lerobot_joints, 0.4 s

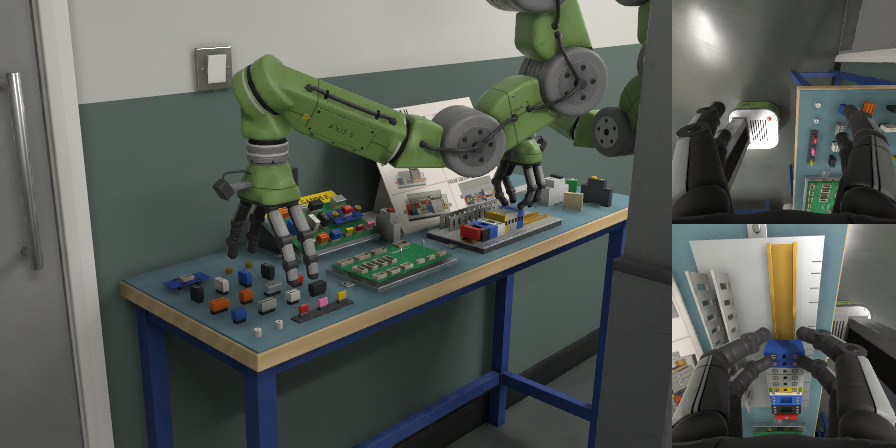R joints 19 -29 55 78 134 130 -65, 391 -303 73, 1 1 -100, -100 1 -1, 29, tips 18 -23 147, 18 22 147, -18 22 145, -18 -21 145. L joints 58 -24 72 65 120 148 -121, 276 519 163, 1 0 -100, 100 -4 1, 126, tips 18 74 147, 18 -74 147, -18 -74 147, -18 74 147. Torso joints 833. Base. Camera -567 1185 545, 69 -66 -29, -69 -72 -1
{"right_j1.pos": 19.4, "right_j2.pos": -29.1, "right_j3.pos": 54.9, "right_j4.pos": 77.6, "right_j5.pos": 133.9, "right_j6.pos": 129.6, "right_j7.pos": -65.4, "right_grip.pos": 23, "right_thumb_x.pos": 18.4, "right_thumb_y.pos": -22.7, "right_thumb_z.pos": 146.8, "right_index_x.pos": 18.4, "right_index_y.pos": 21.9, "right_index_z.pos": 146.6, "right_middle_x.pos": -18.4, "right_middle_y.pos": 22.0, "right_middle_z.pos": 145.1, "right_ring_x.pos": -18.4, "right_ring_y.pos": -21.2, "right_ring_z.pos": 145.5, "left_j1.pos": 58.3, "left_j2.pos": -23.9, "left_j3.pos": 71.8, "left_j4.pos": 65.1, "left_j5.pos": 119.7, "left_j6.pos": 148.3, "left_j7.pos": -121.2, "left_grip.pos": 100, "left_thumb_x.pos": 18.4, "left_thumb_y.pos": 74.0, "left_thumb_z.pos": 146.6, "left_index_x.pos": 18.4, "left_index_y.pos": -74.1, "left_index_z.pos": 146.5, "left_middle_x.pos": -18.4, "left_middle_y.pos": -74.1, "left_middle_z.pos": 146.5, "left_ring_x.pos": -18.4, "left_ring_y.pos": 74.1, "left_ring_z.pos": 146.5, "t1.pos": 832.9, "forward.pos": 0.0, "left.pos": 0.0, "turn_left.pos": 0.0}

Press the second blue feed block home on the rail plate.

{"right_j1.pos": 20.3, "right_j2.pos": -30.3, "right_j3.pos": 57.9, "right_j4.pos": 78.2, "right_j5.pos": 130.3, "right_j6.pos": 133.9, "right_j7.pos": -64.8, "right_grip.pos": 49, "right_thumb_x.pos": 18.4, "right_thumb_y.pos": -38.9, "right_thumb_z.pos": 146.9, "right_index_x.pos": 18.4, "right_index_y.pos": 38.8, "right_index_z.pos": 146.6, "right_middle_x.pos": -18.4, "right_middle_y.pos": 49.2, "right_middle_z.pos": 148.0, "right_ring_x.pos": -18.4, "right_ring_y.pos": -50.1, "right_ring_z.pos": 147.0, "left_j1.pos": 58.4, "left_j2.pos": -24.0, "left_j3.pos": 72.1, "left_j4.pos": 65.0, "left_j5.pos": 119.6, "left_j6.pos": 148.5, "left_j7.pos": -121.5, "left_grip.pos": 100, "left_thumb_x.pos": 18.4, "left_thumb_y.pos": 74.0, "left_thumb_z.pos": 146.6, "left_index_x.pos": 18.4, "left_index_y.pos": -74.1, "left_index_z.pos": 146.5, "left_middle_x.pos": -18.4, "left_middle_y.pos": -74.1, "left_middle_z.pos": 146.5, "left_ring_x.pos": -18.4, "left_ring_y.pos": 74.1, "left_ring_z.pos": 146.5, "t1.pos": 832.3, "forward.pos": 0.0, "left.pos": 0.1, "turn_left.pos": 0.0}
